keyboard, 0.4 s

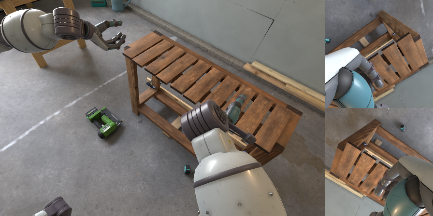R 279 471 371, 67 1 74, -1 100 -1, 35, tips 22 30 153, 30 86 154, 6 86 154. L -167 468 770, 67 1 74, 0 -100 1, 36, tips 21 -30 153, 30 -86 154, 6 -86 155. Base. Camera 1585, 5 80 59, 100 -6 0

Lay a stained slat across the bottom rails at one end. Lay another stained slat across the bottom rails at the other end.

R> f36 w1 x1 L> f36
